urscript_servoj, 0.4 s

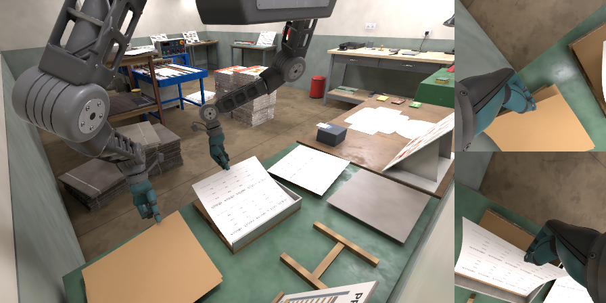R joints 14 11 -75 77 35 -81 72, 148 29 947, -83 4 -55, 54 -13 -83, 0, tips 15 39 125, 16 52 126, 7 44 66, -10 42 59. L joints -14 44 -39 86 37 -67 28, 124 337 905, -82 5 -57, -57 -4 82, 0, tips 14 -39 125, 16 -52 126, 7 -44 72, -10 -40 64. Torso joints 723. Base. Camera -438 484 1465, 67 -53 -51, -64 -77 -4
servoj([0.2488, 0.1871, -1.3124, 1.3448, 0.6113, -1.4218, 1.2555]) # right
rq_move(255) # right
set_thumb([0.015, 0.039, 0.125]) # right
set_index([0.016, 0.052, 0.126]) # right
set_middle([0.007, 0.044, 0.066]) # right
set_ring([-0.010, 0.042, 0.059]) # right
servoj([-0.2376, 0.7638, -0.6748, 1.5075, 0.6419, -1.1765, 0.4944]) # left
rq_move(255) # left
set_thumb([0.014, -0.039, 0.125]) # left
set_index([0.016, -0.052, 0.126]) # left
set_middle([0.007, -0.044, 0.072]) # left
set_ring([-0.010, -0.040, 0.064]) # left
set_torso([0.723])
set_base([0.000, 0.000, 0.0000])

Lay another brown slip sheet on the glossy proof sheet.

servoj([0.2511, 0.0767, -1.3063, 1.0408, 0.6025, -1.2518, 1.1477]) # right
set_thumb([0.015, 0.048, 0.122]) # right
set_index([0.018, 0.044, 0.123]) # right
set_middle([0.007, 0.044, 0.067]) # right
servoj([-0.2124, 0.7582, -0.6713, 1.5020, 0.6541, -1.2015, 0.4841]) # left
rq_move(254) # left
set_thumb([0.015, -0.049, 0.122]) # left
set_index([0.017, -0.044, 0.123]) # left
set_middle([0.006, -0.044, 0.067]) # left
set_ring([-0.010, -0.040, 0.060]) # left
set_base([0.000, 0.000, 0.0001])
